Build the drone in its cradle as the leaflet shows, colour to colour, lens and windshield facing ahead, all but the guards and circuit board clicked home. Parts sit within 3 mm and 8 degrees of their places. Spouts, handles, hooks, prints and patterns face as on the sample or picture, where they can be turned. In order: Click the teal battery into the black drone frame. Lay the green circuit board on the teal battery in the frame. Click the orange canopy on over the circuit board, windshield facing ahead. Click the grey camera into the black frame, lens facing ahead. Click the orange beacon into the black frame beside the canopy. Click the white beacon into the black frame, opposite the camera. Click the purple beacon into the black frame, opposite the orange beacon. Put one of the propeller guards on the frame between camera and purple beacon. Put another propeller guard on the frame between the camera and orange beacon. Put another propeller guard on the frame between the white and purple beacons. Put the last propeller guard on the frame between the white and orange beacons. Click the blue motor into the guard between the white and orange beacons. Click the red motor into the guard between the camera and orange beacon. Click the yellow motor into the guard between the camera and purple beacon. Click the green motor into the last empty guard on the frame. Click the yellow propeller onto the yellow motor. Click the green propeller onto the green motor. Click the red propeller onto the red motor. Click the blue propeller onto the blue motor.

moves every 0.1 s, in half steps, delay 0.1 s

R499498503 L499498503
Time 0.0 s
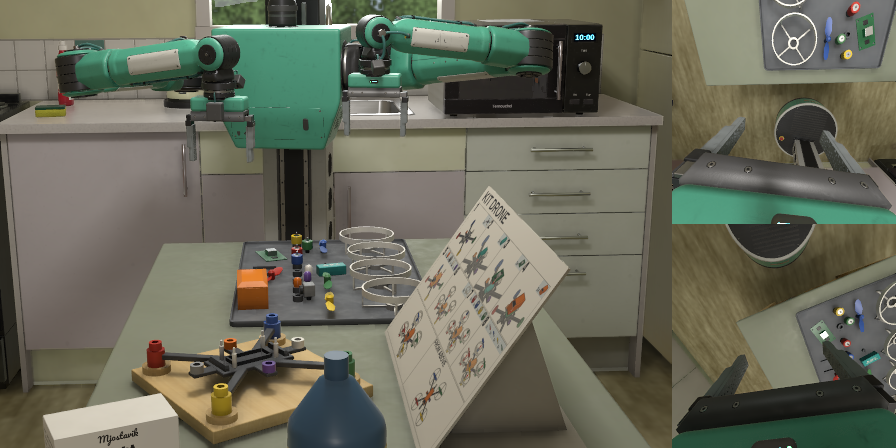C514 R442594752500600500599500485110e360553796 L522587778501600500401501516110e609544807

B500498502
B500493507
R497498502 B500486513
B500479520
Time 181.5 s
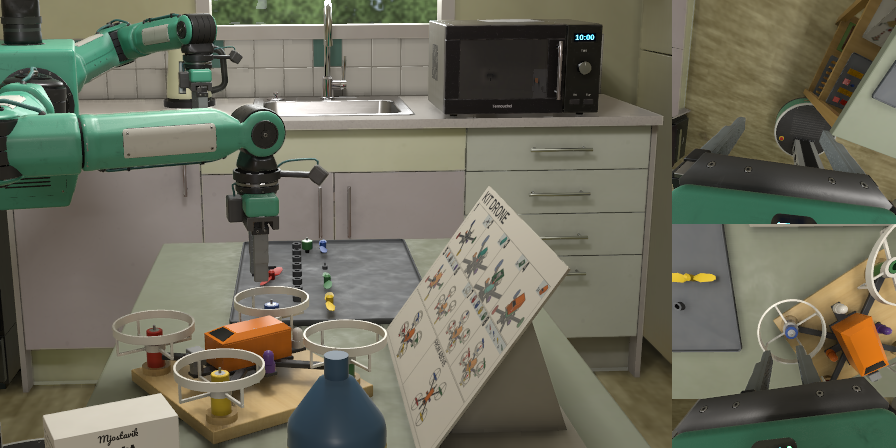C514 R471611607500600500522500402035e383557572 L422587821499600501525501403110e361544890

R510498610
R510498610
R509498608
R509498608
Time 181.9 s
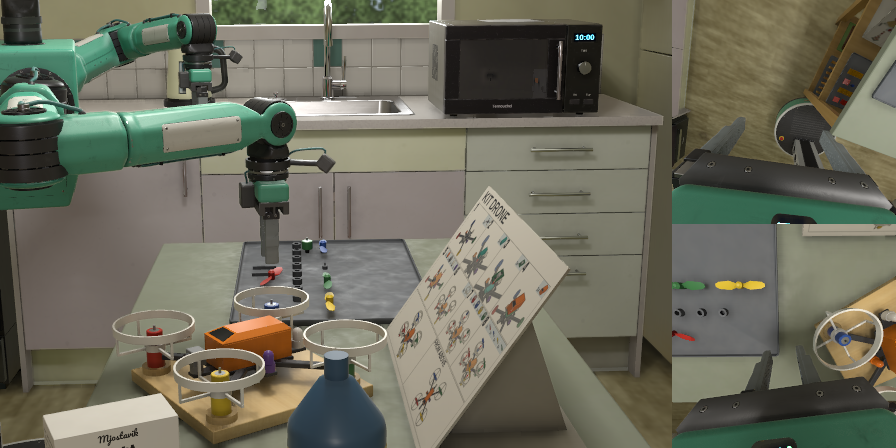C514 R473611631500600500522500402035e396558575 L422587821500600501525501403110e361544890

R510498610
R510500610e587504537
R510500610e589502543
R509500608e589502550
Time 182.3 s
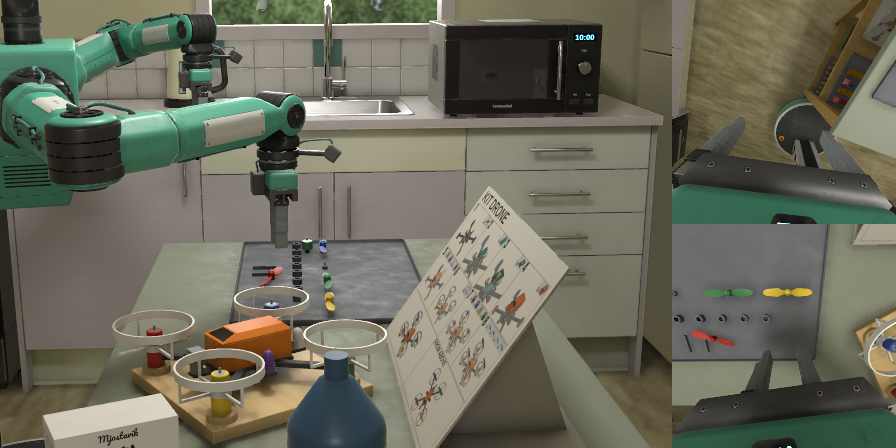C514 R476611654500600500522500402035e413559582 L422586821500600501525501403110e361543890

R509504608
R509508608
R509512608
R511516607
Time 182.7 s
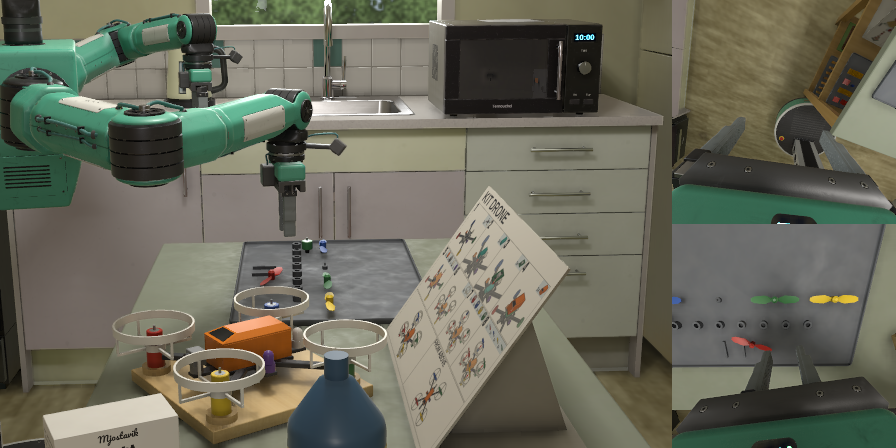C514 R478613678500600500522500402035e432560594 L422587821500600501525501403110e361544890

R510518605
R510522605e570508581
R510524605e567510590
R510526605
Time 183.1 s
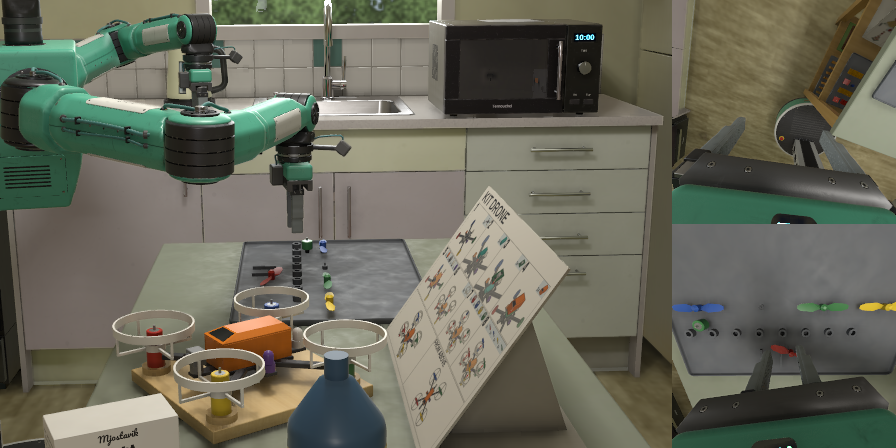C514 R481618701500600500522500402035e448563610 L422587821500600501525501403110e361544890

R509528603
R510528601
R510526601
R508524590
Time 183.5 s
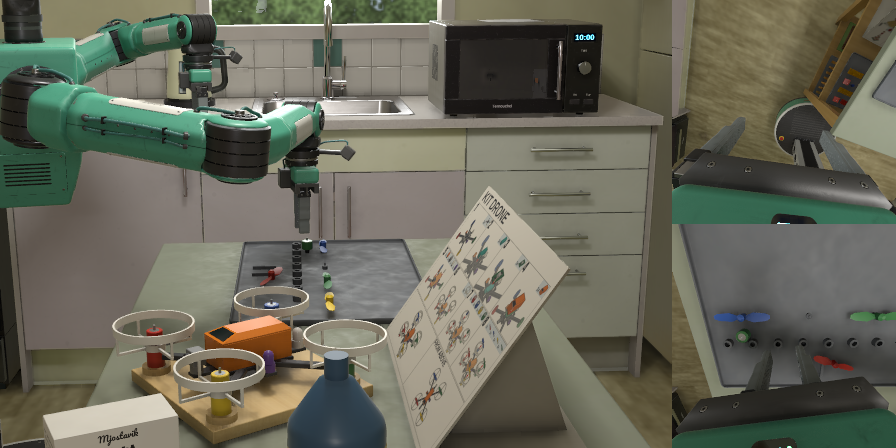C514 R483624724500600500522500402035e460567630 L422587821499600501525501403110e361543890

R506518577
R504512554
R502508532
R500504514
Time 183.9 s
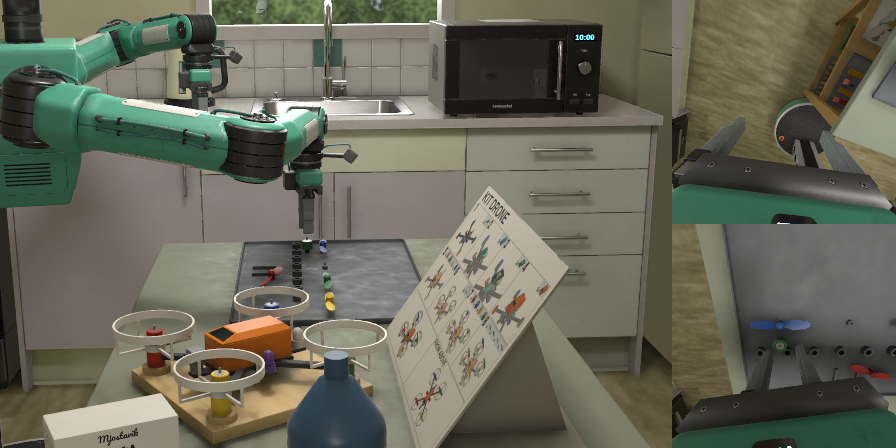C514 R484628739500600500522500402035e465570646 L422587821500600501525501403110e361543890

hold
hold
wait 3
R500500496
hold
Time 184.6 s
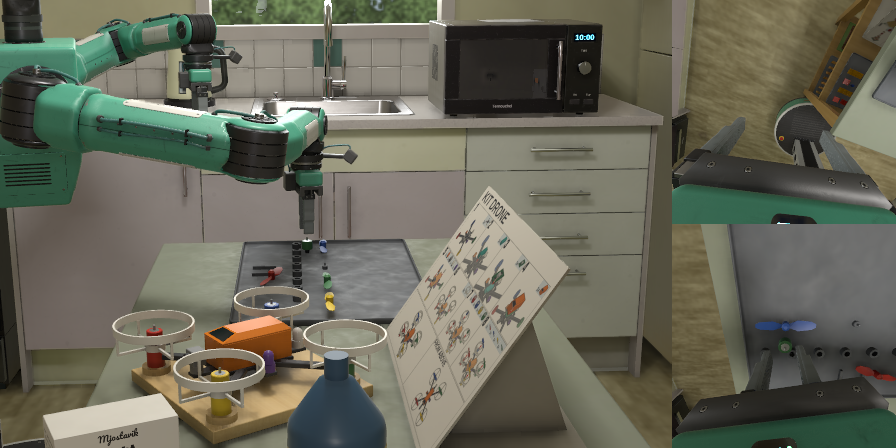C514 R484628740500600500522500402035e466571648 L422587821500600501525501403110e360543890

hold
hold
R499508498
R499518498
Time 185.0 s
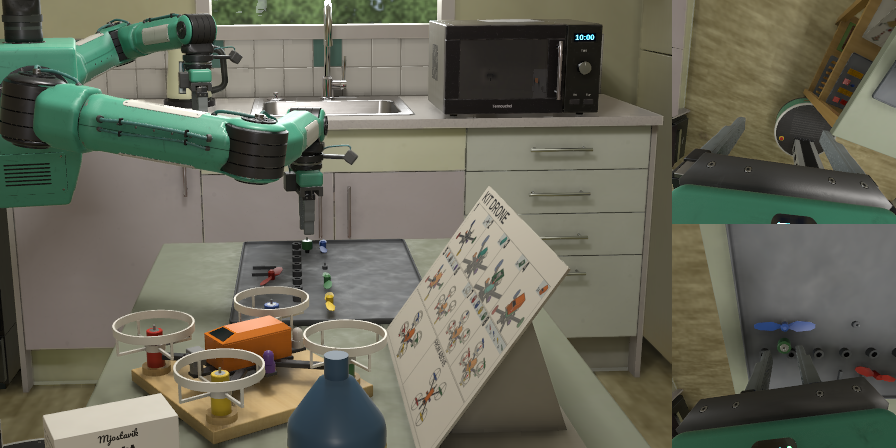C514 R485629740500600501522500402035e466571648 L422587821500600501525501403110e360543890

R498528497e502506506
R498530497e500510504
R499524498
R499516498
